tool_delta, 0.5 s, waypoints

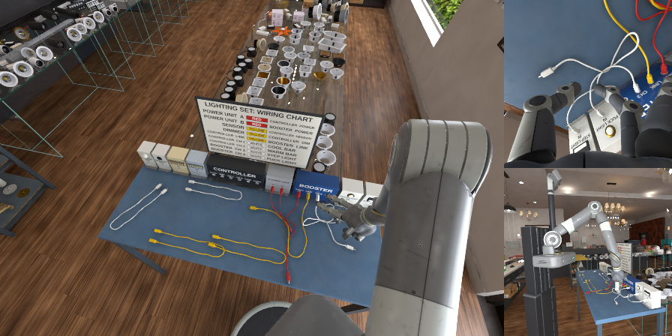R 369 882 351, -12 97 23, -59 -25 77, 22, tips 0 -24 175, 30 125 157, 0 21 178, -30 125 157. Base. Head 48 54. Camera 969, 0 81 59, 100 0 0

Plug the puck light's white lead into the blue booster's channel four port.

R504459488522488572499t500500500i500500499m500499500r500501500
